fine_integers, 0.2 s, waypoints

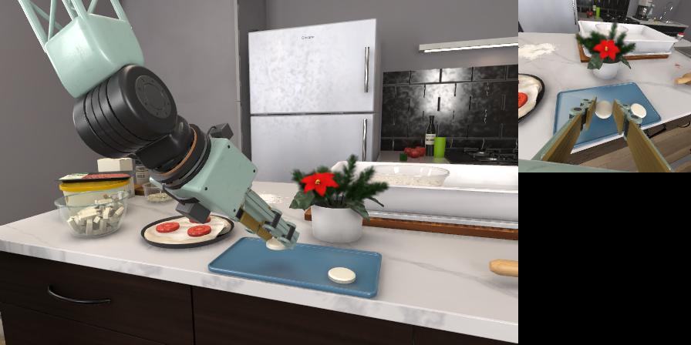R 417 -796 73, 71 -29 -64, -38 -93 0, 42. Base. Camera -153 -986 286, 92 35 -17, 36 -93 -2
41689,-79595,7265,26531,-5185,12483,4225,0,0,0

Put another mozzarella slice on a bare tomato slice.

43700,-71296,8257,26513,-5188,12506,4185,1,-48,-1
